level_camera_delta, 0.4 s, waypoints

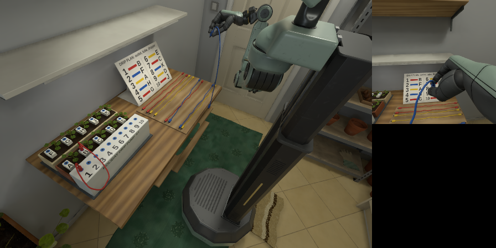R 174 340 1029, -65 72 -24, -61 -30 74, 0, tips 19 43 148, 21 69 150, 8 53 76, -13 52 67. Base. Camera 1613, 6 72 69, 100 -9 0

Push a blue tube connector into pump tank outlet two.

R501500500500500500500t502505499i501494498m500501501r500500501 B497500500
